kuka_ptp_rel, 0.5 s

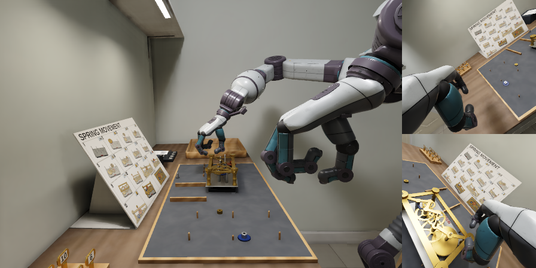R joints 133 47 -121 105 -115 39 -129, 783 -164 100, 0 0 -100, 93 37 0, 15, tips 24 33 133, 25 84 135, 8 54 93. L joints 122 89 -92 118 74 -59 29, 636 473 209, 0 0 -100, -100 9 0, 19, tips 25 -31 133, 25 -85 136, 9 -55 92. Torso joints 431. Base. Camera 793 851 357, 3 -99 -16, -100 -2 -3

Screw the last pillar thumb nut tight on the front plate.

R: PTP_REL {A1 0.33, A2 1.07, A3 0.00, A4 0.03, A5 0.98, A6 -0.09, A7 -1.66}
R: GRIP(15.4)
L: PTP_REL {A1 0.00, A2 0.03, A3 -0.01, A4 -0.07, A5 0.06, A6 0.05, A7 -0.09}
L: GRIP(18.3)
